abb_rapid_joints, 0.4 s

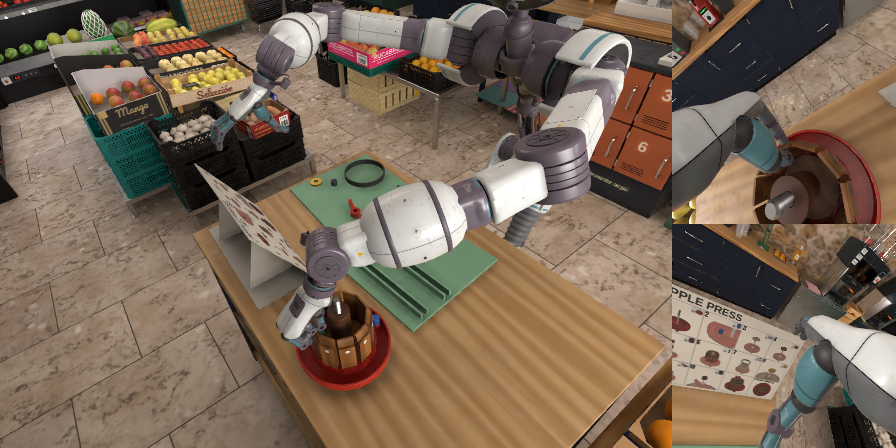R joints 125 58 -93 100 66 -78 61, 800 -336 1189, 1 -1 -100, 96 -29 1, 119, tips 21 -42 132, 30 157 133, 6 158 133. L joints 121 26 -116 56 96 -57 32, 965 214 1004, -24 1 -97, -97 -2 24, 3, tips 21 -41 154, 24 -74 155, 9 -55 78. Torso joints 485. Base. Camera 1136 698 1806, -36 -64 -68, -82 56 -10
T_ROB_R: MoveAbsJ [125.3,57.6,-92.9,100.5,65.8,-77.9,61.3], vmax, fine, tool0;
T_ROB_R: g_MoveTo 119.0;
T_ROB_R: Set_thumb [21.1,-42.1,132.0];
T_ROB_R: Set_index [30.1,157.0,132.8];
T_ROB_R: Set_middle [5.9,158.1,132.9];
T_ROB_L: MoveAbsJ [120.6,25.6,-115.6,55.6,95.9,-56.7,32.2], vmax, fine, tool0;
T_ROB_L: g_MoveTo 3.3;
T_ROB_L: Set_thumb [21.5,-41.1,153.9];
T_ROB_L: Set_index [24.3,-74.1,154.9];
T_ROB_L: Set_middle [9.0,-55.4,78.3];
Set_torso [485.2];
Set_base [0.0,0.0,0.0];

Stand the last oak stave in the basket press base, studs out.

T_ROB_R: MoveAbsJ [121.9,68.5,-92.5,111.9,77.2,-61.5,30.8], vmax, fine, tool0;
T_ROB_R: Set_thumb [21.1,-40.2,133.1];
T_ROB_R: Set_index [30.1,157.5,133.2];
T_ROB_R: Set_middle [5.9,156.7,134.8];
T_ROB_L: MoveAbsJ [123.0,25.8,-115.9,55.5,97.6,-58.7,31.0], vmax, fine, tool0;
T_ROB_L: g_MoveTo 11.6;
T_ROB_L: Set_thumb [21.5,-32.9,152.9];
T_ROB_L: Set_index [23.3,-81.9,153.9];
T_ROB_L: Set_middle [9.0,-54.4,81.3];
Set_base [0.1,0.1,0.0];
